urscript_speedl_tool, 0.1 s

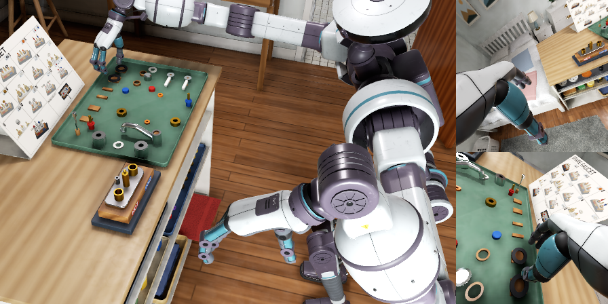R -383 1022 1543, 0 100 1, -61 0 -79, 59, tips 21 18 153, 34 98 155, 9 98 155. L 83 698 488, -1 100 0, 100 1 -6, 119, tips 21 14 152, 30 -130 154, 6 -130 154. Camera 1927, 4 68 73, 100 -6 0

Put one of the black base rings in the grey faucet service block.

speedl(in_tool([0.000, -0.001, 0.000, 0.00, 0.00, -0.04]), a=5) # right
rq_move(128) # right
set_thumb([0.000, 0.000, 0.000]) # right
set_index([0.000, 0.000, 0.000]) # right
set_middle([0.000, 0.000, 0.000]) # right
speedl(in_tool([0.000, 0.000, 0.000, 0.00, 0.00, 0.00]), a=5) # left
rq_move(0) # left
set_thumb([0.000, 0.000, 0.000]) # left
set_index([0.000, 0.000, 0.000]) # left
set_middle([0.000, 0.000, 0.000]) # left
